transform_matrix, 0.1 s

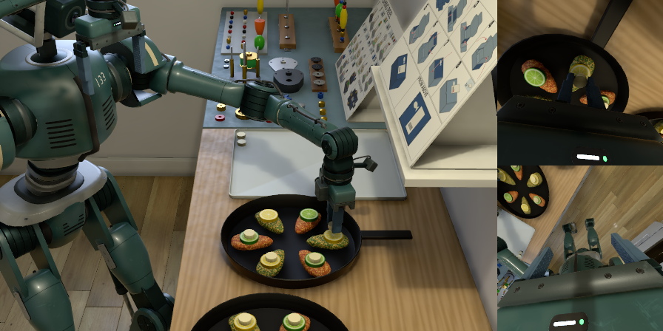R 346 -67 475, 0 0 -100, 0 -100 0, 110. L 606 295 64, 0 0 -100, 81 -58 0, 24. Base. Camera 1304 -783 1014, -56 63 -53, 75 66 -1
right matrix: 1.000 0.000 0.000 0.346 0.000 -1.000 0.000 -0.067 0.000 0.000 -1.000 0.475; gripper: 0.110
left matrix: 0.583 0.812 0.003 0.606 0.812 -0.583 0.001 0.295 0.003 0.002 -1.000 0.064; gripper: 0.024
base: 0.000 0.000 0.000

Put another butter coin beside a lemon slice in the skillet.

right matrix: 1.000 0.000 0.000 0.346 0.000 -1.000 -0.001 -0.067 0.000 0.001 -1.000 0.475
left matrix: 0.583 0.812 0.003 0.606 0.812 -0.583 0.000 0.295 0.002 0.003 -1.000 0.054; gripper: 0.022
